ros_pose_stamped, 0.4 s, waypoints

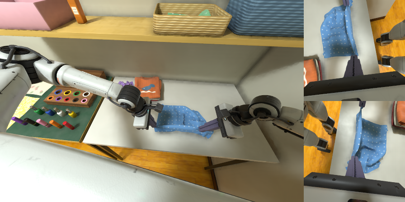R 403 -179 869, 6 32 -95, 98 14 11, 2. L 367 64 868, 14 -29 -95, -99 -14 -10, 2. Base. Head 14 52. Camera 143 18 1361, 60 15 -79, 24 -97 0
right_pose: {position: {x: 0.4028, y: -0.1794, z: 0.8687}, orientation: {x: -0.638, y: -0.752, z: -0.143, w: 0.083}}
right_gripper: {position: 0.0022}
left_pose: {position: {x: 0.3675, y: 0.0643, z: 0.8680}, orientation: {x: 0.739, y: -0.654, z: 0.151, w: 0.064}}
left_gripper: {position: 0.0024}
base: {forward: 0.0000, left: 0.0000, turn_left: 0.000}
head: {pan: 0.245, tilt: 0.906}

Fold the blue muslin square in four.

right_pose: {position: {x: 0.3991, y: -0.1711, z: 0.8619}, orientation: {x: -0.639, y: -0.752, z: -0.137, w: 0.088}}
right_gripper: {position: 0.0006}
left_pose: {position: {x: 0.3636, y: 0.0724, z: 0.8611}, orientation: {x: 0.740, y: -0.654, z: 0.143, w: 0.069}}
left_gripper: {position: 0.0000}
base: {forward: 0.0001, left: 0.0000, turn_left: 0.000}
